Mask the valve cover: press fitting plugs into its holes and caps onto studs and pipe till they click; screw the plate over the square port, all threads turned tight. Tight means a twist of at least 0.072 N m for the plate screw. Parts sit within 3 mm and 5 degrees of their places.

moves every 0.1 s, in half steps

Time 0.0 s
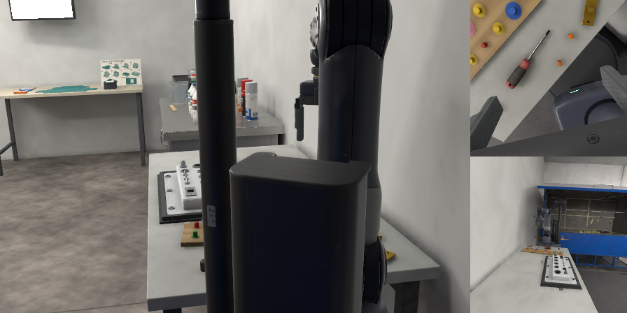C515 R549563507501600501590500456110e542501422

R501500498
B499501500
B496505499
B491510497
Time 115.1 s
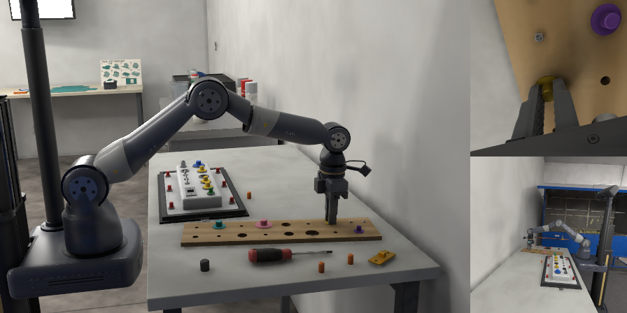C515 R562629552500600500516500401013e483543543

R496472500
R483452512
R467444526
R446454547
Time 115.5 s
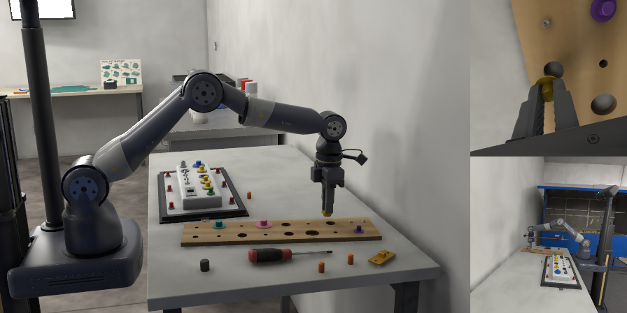C515 R559620555500600500516500401013e479537544

R428470563
R419482567
R418486569
R417488571
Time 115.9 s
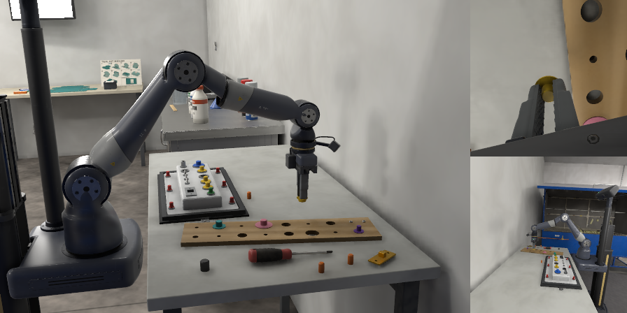C515 R545616567500600500516500401013e467525550

R417488571
R418486569
R419488567
R418488569
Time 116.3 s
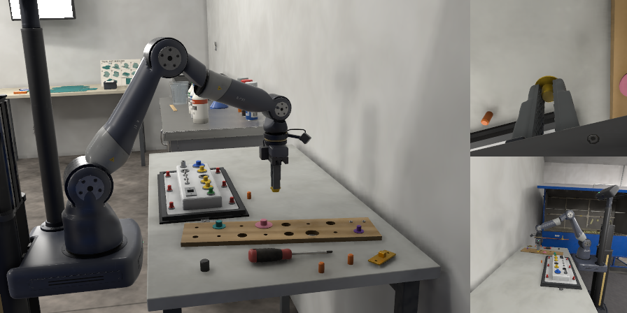C515 R527614582500600500516500401013e455517555

R418488569
R420488570
R418488569500500500500
R419488567
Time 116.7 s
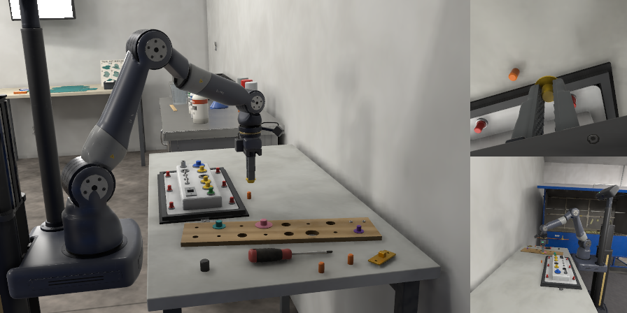C515 R508612600500600500516500401013e445513560

R418488569
R421488568
R421488568
R421488568
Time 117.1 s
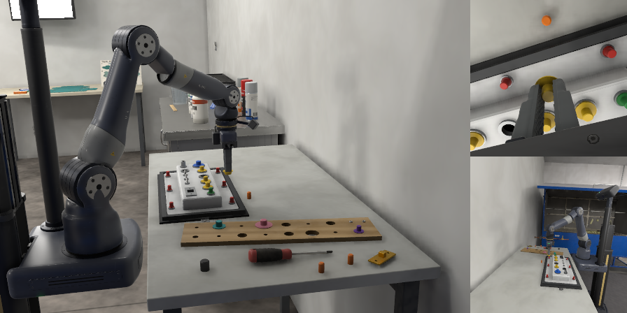C515 R490609615501600500516500401013e436510564

R421488568
R425492564
R436498554
R457510535
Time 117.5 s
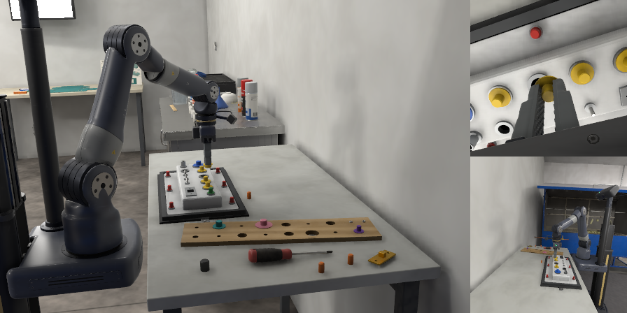C515 R476608627500600500516500401013e430510568

R480516515
R494512504
hold
hold
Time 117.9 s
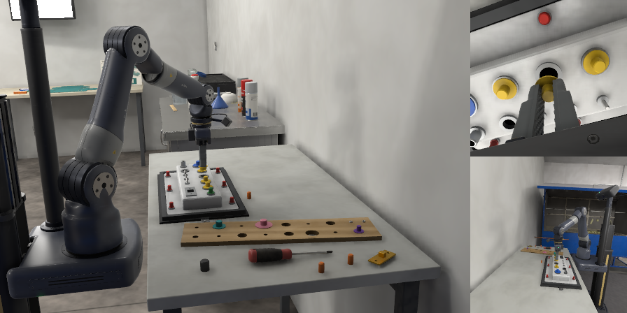C515 R471610631500600500516500401013e430511570

hold
hold
hold
R502498496
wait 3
R498510499
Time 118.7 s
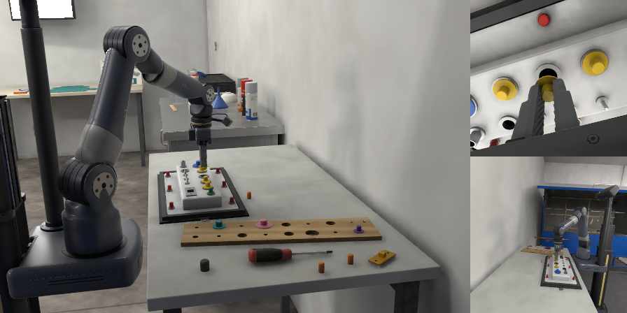C515 R472610631500600500516500401013e430511570

R498522499
R501530498
R501530498
R499530497
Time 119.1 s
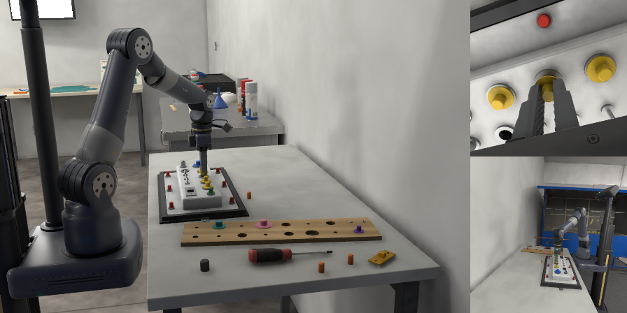C515 R472616631500600500516500401013e432512572

R499528497
R501524498
R501528498
R501530498
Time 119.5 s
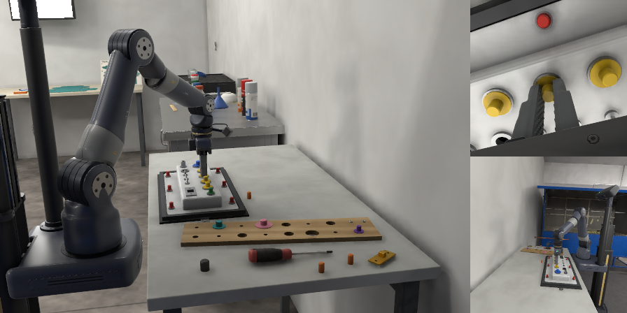C515 R472618631500600501516501401013e433513573

hold
hold
R499514497
R499502497498500499513
R499498497
